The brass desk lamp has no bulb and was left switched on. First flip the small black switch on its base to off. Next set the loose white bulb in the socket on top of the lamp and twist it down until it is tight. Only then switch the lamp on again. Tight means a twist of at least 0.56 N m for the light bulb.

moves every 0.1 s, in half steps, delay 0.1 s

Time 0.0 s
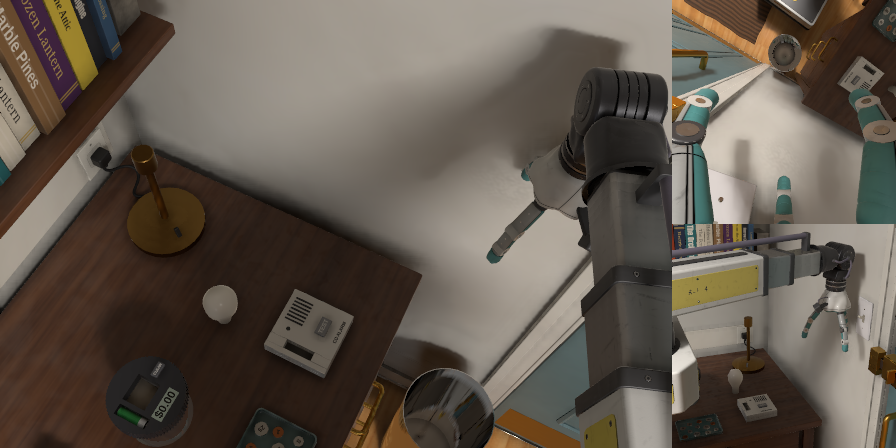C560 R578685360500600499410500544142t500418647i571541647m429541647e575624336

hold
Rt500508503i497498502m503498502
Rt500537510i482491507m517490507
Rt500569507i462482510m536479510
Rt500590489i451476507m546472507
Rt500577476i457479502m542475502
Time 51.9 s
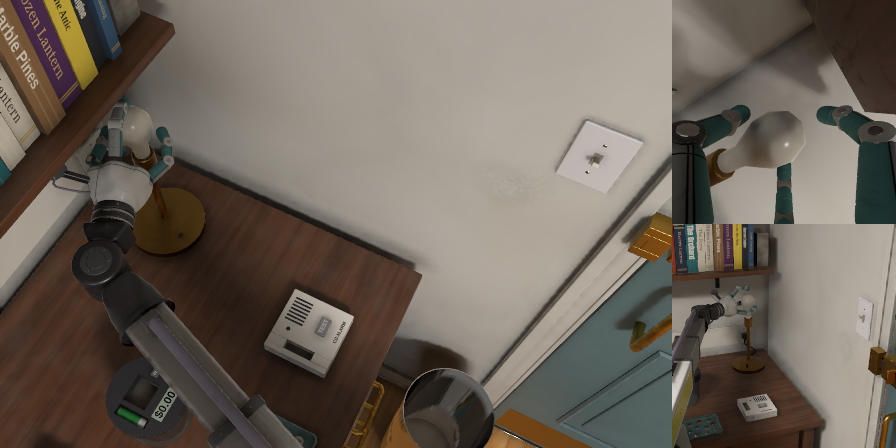C560 R431705412492497600587450505079t500452646i540524646m459524646e452707332

hold
hold
hold
hold
R500498500t500501500i499499500m501499500
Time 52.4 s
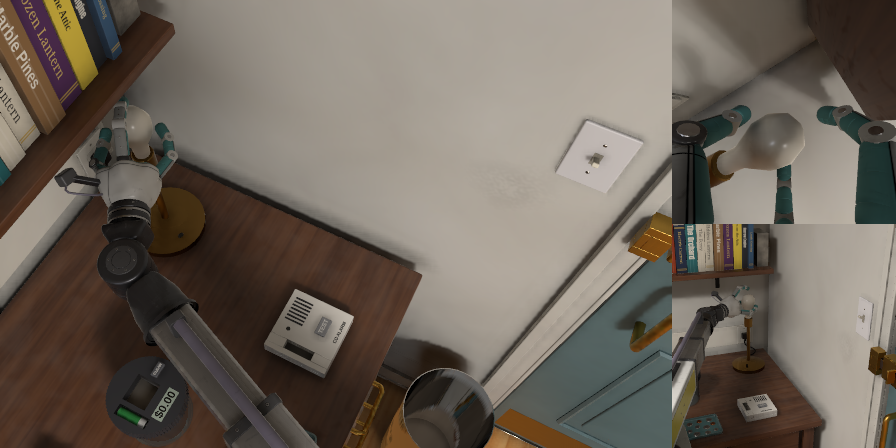C560 R431705412486496599586450510079t500453646i541524646m459524646e455707333

R498498501t500506499i493495499m508495499
Rt500501500i499499500m501499500
Rt500503500i498498500m502499500
Rt500505501i497498501m500500501
Rt500509501i493496501
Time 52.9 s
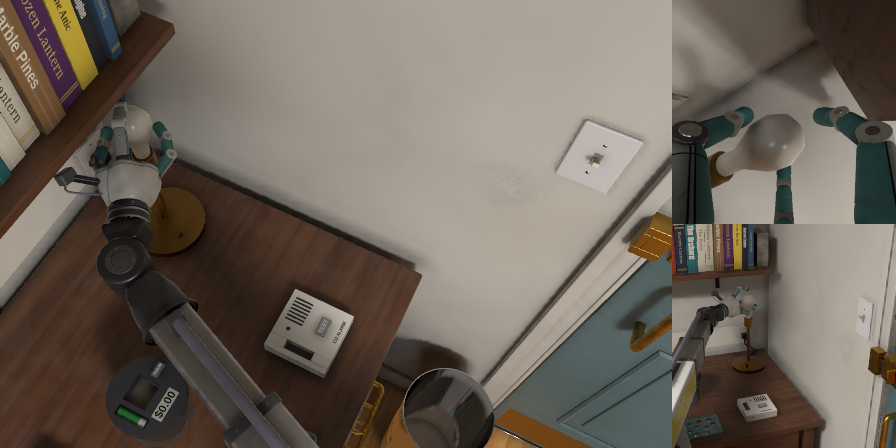C560 R431705412486496599586450510072t500455646i538522646m462522646e455707333

Rt500505500i496498500m503498500
Rt500514496i482490495m521488494
Rt500525490i470483486m535479485
R500500500t500532486i465480480m542475478
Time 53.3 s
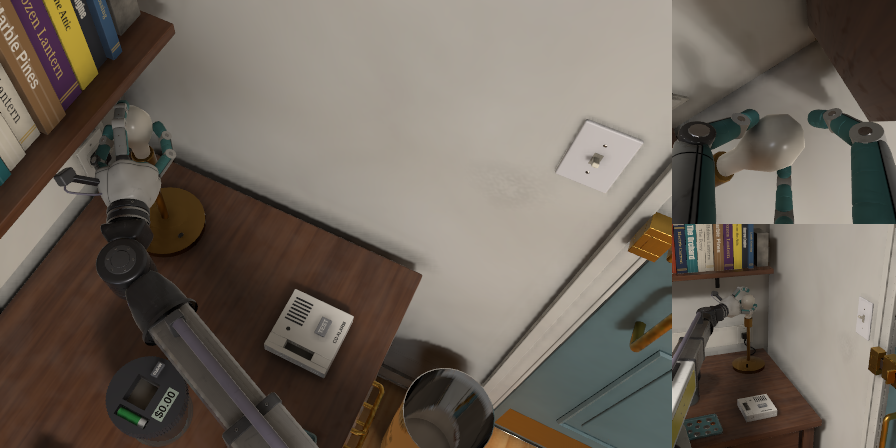C560 R431705413486496599586450510056t500463646i525515644m464522646e455707333

R499500498498508501500t500530487i474485485m539475479
R499502498498516501500t500528488i476486486m538475480
R496504498497518499500t500527489i477486487m536475481
R496506498496520498500t500526490m535474482
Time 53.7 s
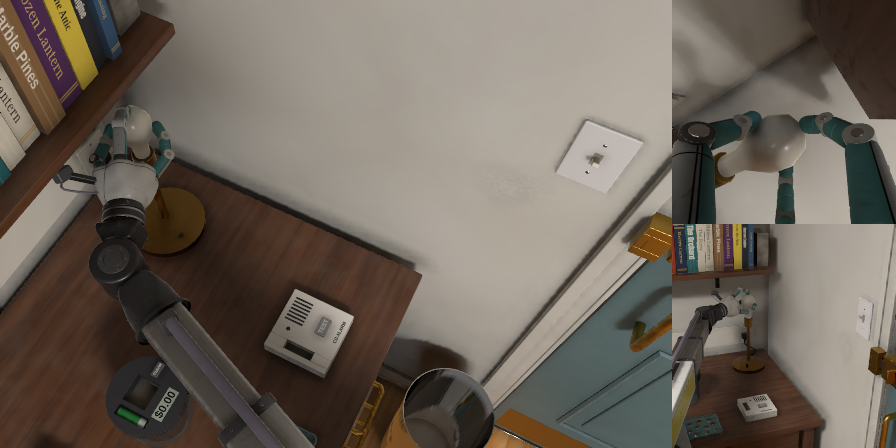C560 R430705413494497600587451504053t500465645i523514643m466523646e450707333

R496508498496520498500t500525490m534474482
R497508499497518499500i477486487m533473482
R497508499497512499500m534476483
hold
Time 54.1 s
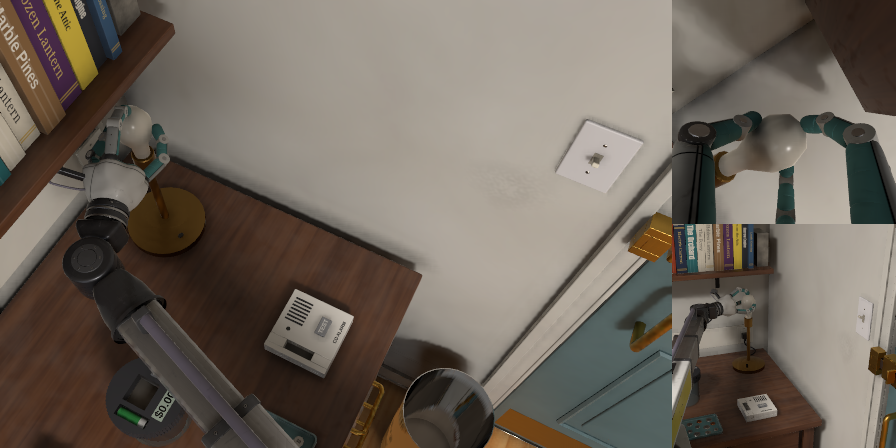C560 R430705413505497600587451494053t500465645i524514644m466523646e444707334

R499508498
hold
R499508498496502498500
R497508499496508498500
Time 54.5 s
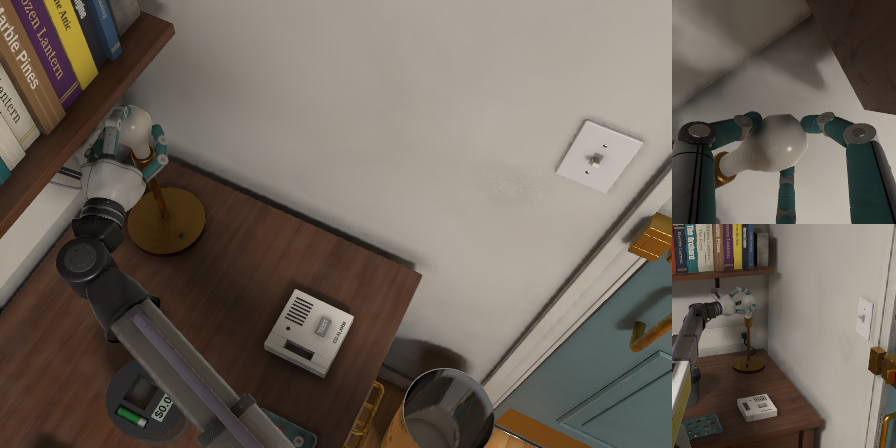C560 R430705413508498600587451492053t500465645i524515644m467524646e442707334

R497508499496514498500
R496510501496518498500
R497510502496518498500
R496510501497518499500
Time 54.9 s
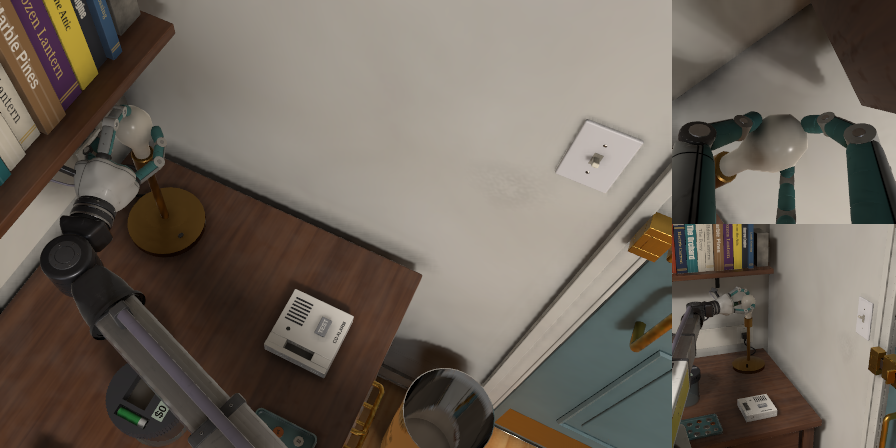C560 R430705413519498598585451482053t500466645i524515644m467524646e435707336

R496510501497520499500
R496510501496520498500
R497510499496518498500
R497510499494518499500
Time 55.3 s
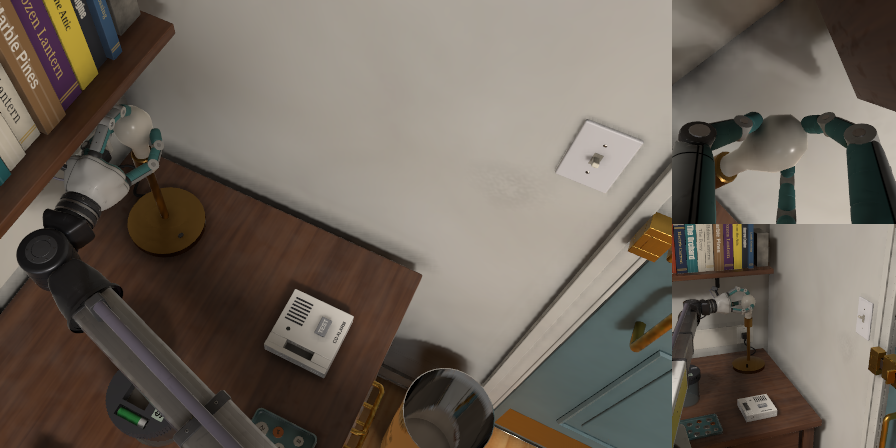C560 R430705413530498595583451473053t500466645i524515644m467525646e429707338

R497510499496520501500i475484487m535475482
R497510499496520501500
R497510499494520499500
R497510499494522499500
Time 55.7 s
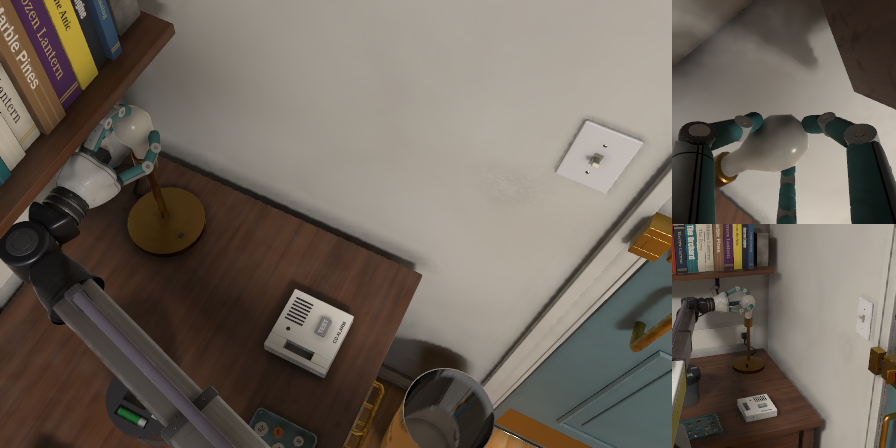C560 R430705414543498590579451462053t500466645i524516644m467525647e421707341

R497510499494522499500
R497510499494522499500
R499510498494522499500
R499510498496518501500
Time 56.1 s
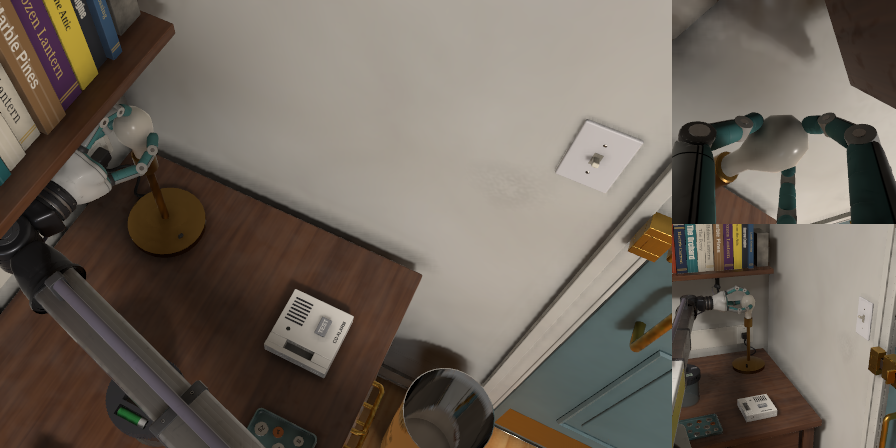C560 R430706414554498584573451452053t500467644i524516644m467526647e414707345

R500510500496514501500
R498510501494512499500
R498510501494510499500
R500510500496510501500
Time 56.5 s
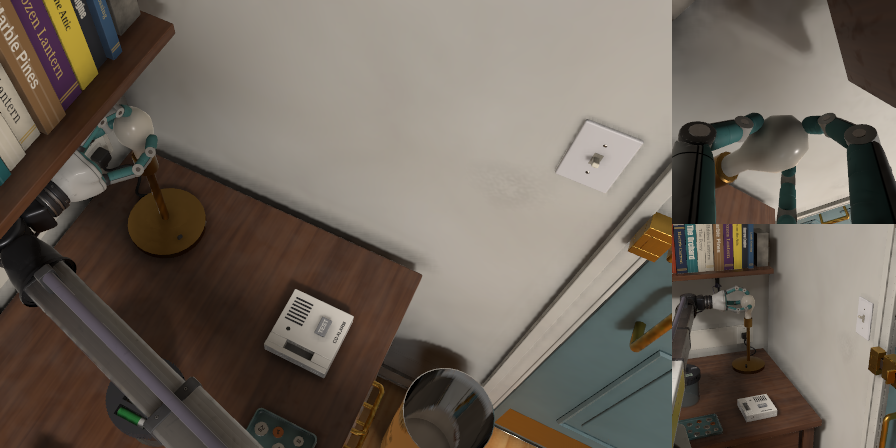C560 R430706414558498581570451449053t500468644i524517644m467526647e412707347

R500510500496512501500
hold
hold
R499502503500500500500t500521492i476483487
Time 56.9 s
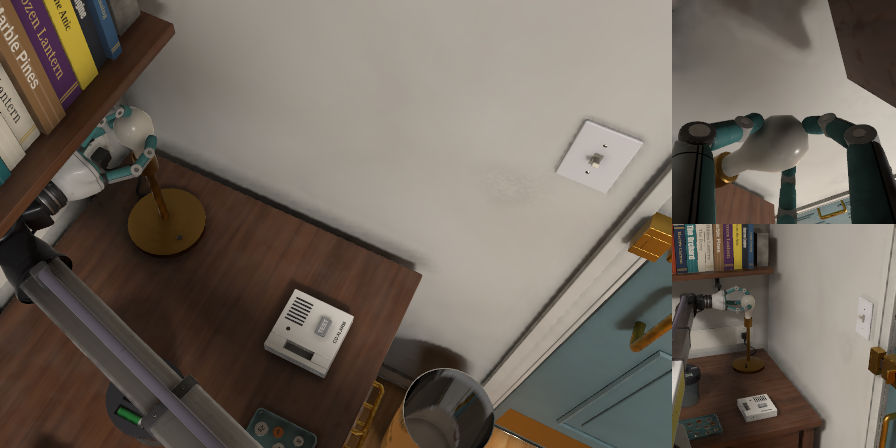C560 R430706413560498580569451447053t500467644i524517644m467526647e410707348

hold
hold
R499504503
R500500500500500500500
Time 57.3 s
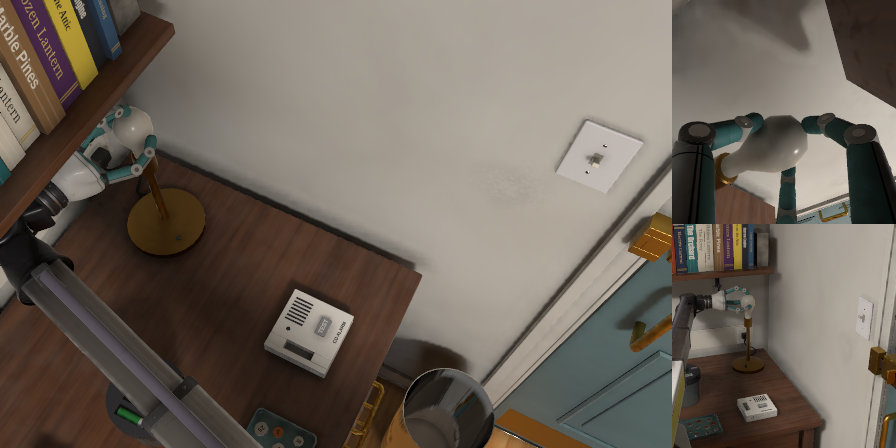C560 R430705413559497580570452447053t500467644i523516644m467526647e411707347

hold
hold
hold
R500500500500500500500
hold
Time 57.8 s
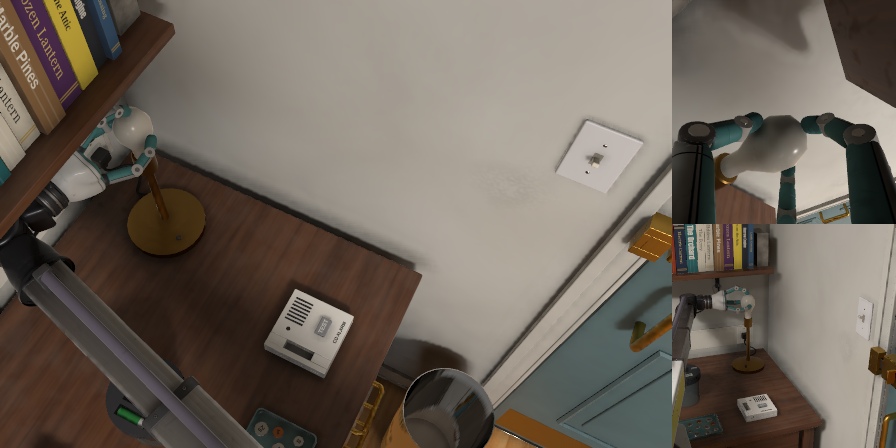C560 R430705413559497581570452447053t500467644i523515644m467525647e412707347

hold
Rt500523492i477486488m534474482
hold
R500504500497504499500t500513496i487492494m521485493
R498508501494508499500t500501500i499499500m502499500
R498512501493510500500t500499500i500500501m500501500
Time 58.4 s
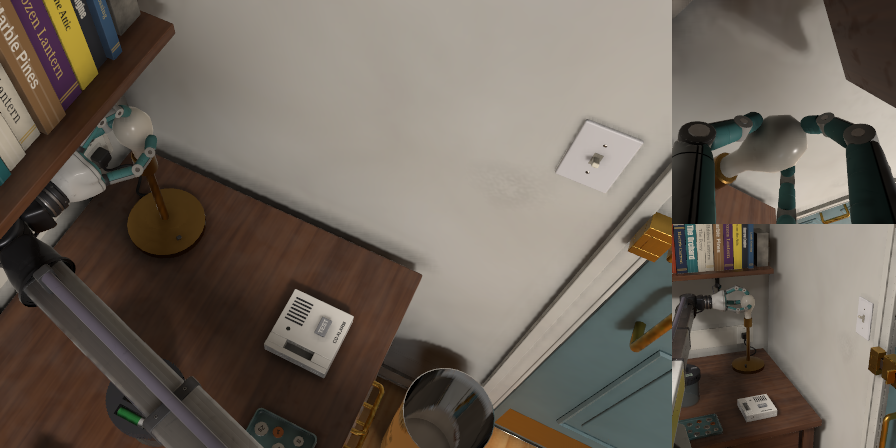C560 R430705413559498581570452447054t500466645i524516644m467525647e411707347

Ri500499500m499500500
R501506502t500499500i498498499
Ri497497499m499499500
Rt500496500i499499499m496501500
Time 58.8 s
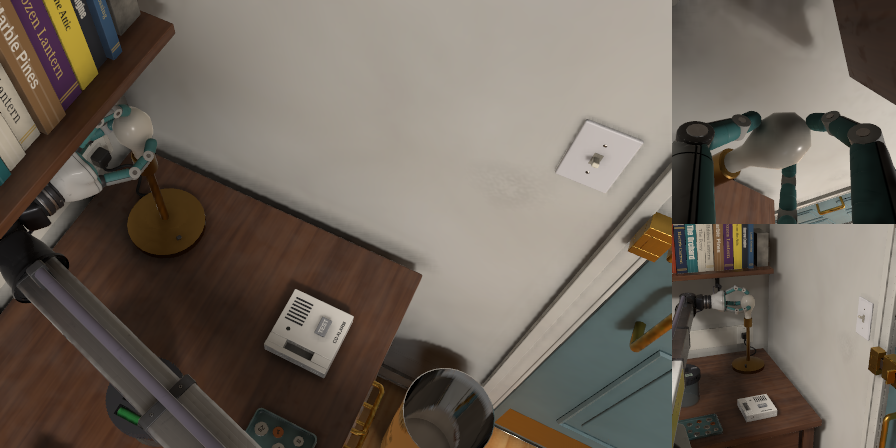C560 R429707413562499579568450446060t500464645i529519645m465527648e409707348

Rt500489501i508503500m491500499
Rt500485501i515506501m488500499
Rt500487501i520508501m490501499
Ri512506501m495501500
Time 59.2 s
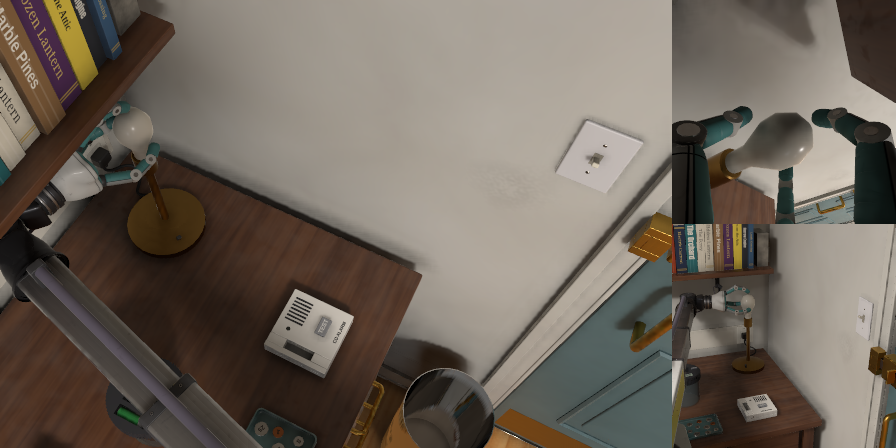C560 R430707413562500578568450446085t500450646i542524646m455527647e409707348

Ri504503500m499500500
Ri499500500m501499500
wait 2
Rm500499500
R501500494500494500500
R502500484500478500500
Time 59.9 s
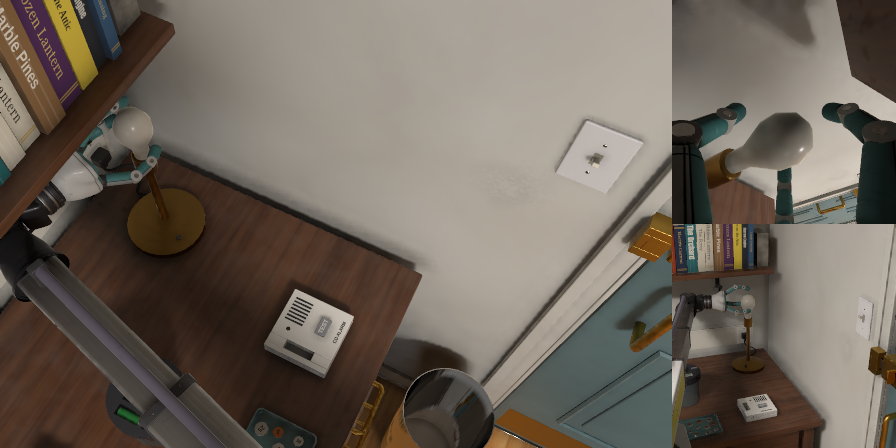C560 R430707413562500578568450446090t500447646i546527646m454527647e409707348

R501500473500464500500
R502500464500454500500
R502500464500448500500
R507500468500444500500
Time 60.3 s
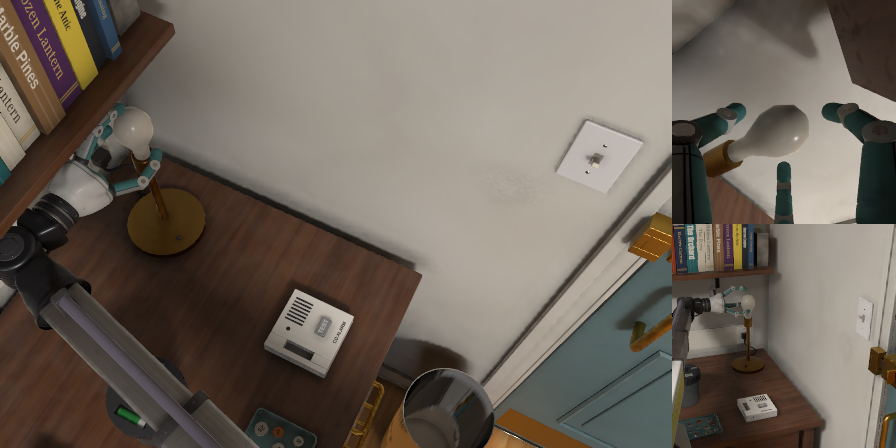C560 R429707408537500593580450468090t500447646i546527646m454527647e427707332

R515500475500444500500
R522500483500446500500
R525500488500448500500
R529500493500448500500
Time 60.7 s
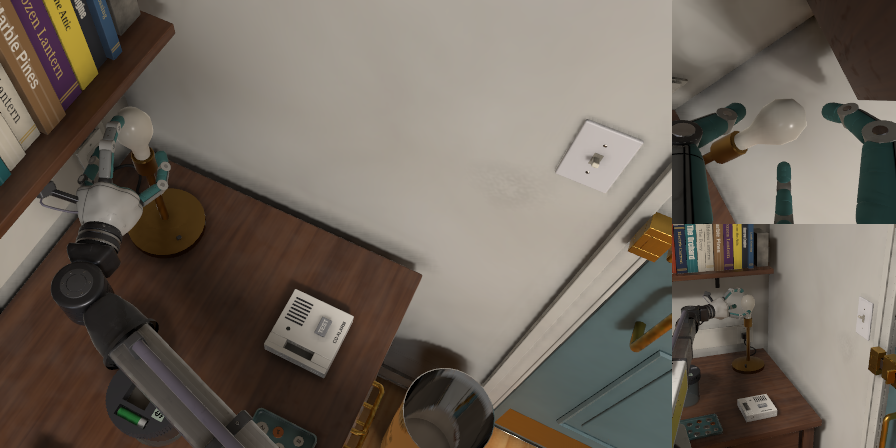C560 R431707403498500600587450502090t500447646i546526646m454527647e453707323

R530500491500448500500
R534500489500450500500
R537500490500450500500
R538500491500450500500
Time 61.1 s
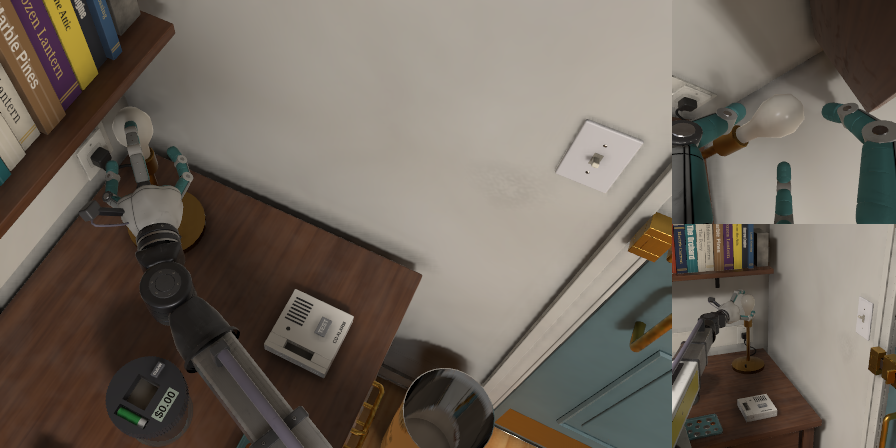C560 R437707400461500592580450534090t500447646i546526646m454527647e479707325

R539502493499450498500
R542512494495452496500
R543532495489458491500
R538558496479468480500
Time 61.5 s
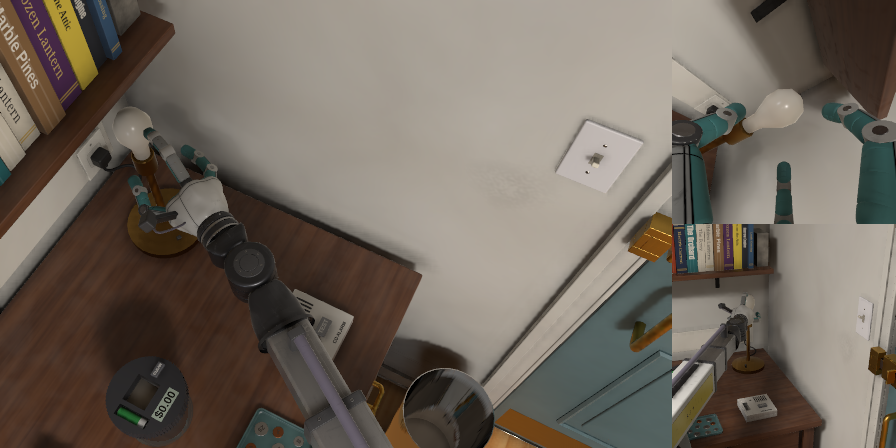C560 R445709398431503573562450561090t500447646i546526646m454527647e501707333

R530578494467480476500
R519584485453496484500
R509580477444510492500
R499574474441522499500
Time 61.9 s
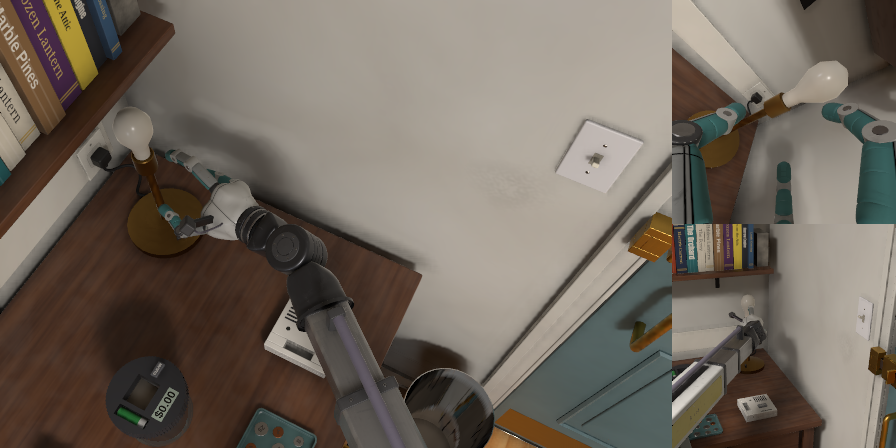C560 R451726395426531560549463579090t500447646i546526646m454527647e506707336

R495566475442528503500
R494554477449528503500
R496540483462524504500
R497522492479514502500
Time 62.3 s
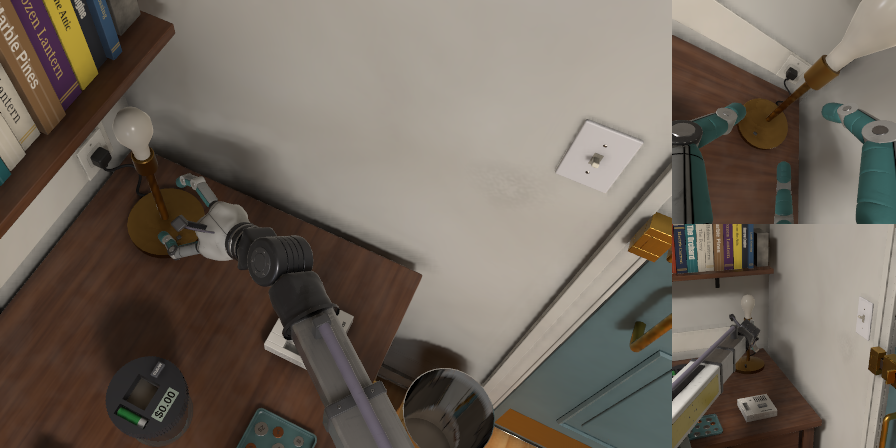C560 R451739390437553557564495576090t500447646i546526646m454527647e500707333

hold
hold
hold
Rt500502501i499500501m501500500
Rt500518504i492497503m506496504
